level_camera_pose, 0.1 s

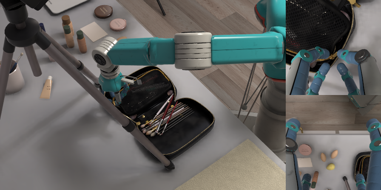R 37 928 1285, 0 100 0, -20 0 -98, 126, tips 0 -73 123, 72 0 123, 0 72 123, -72 0 123. L -148 1108 906, 0 100 1, 40 0 -92, 22, tips 0 18 123, 18 0 123, 0 -17 123, -18 0 123. Camera 1175, -4 77 64, 100 5 0
R509732571500600500480500402126t500500500i500500500m500500500r500500500 L463777477500600501540500408022t500500500i500500500m500500500r500500500

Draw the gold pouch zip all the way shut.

L463778477500600501540500408022m500499500
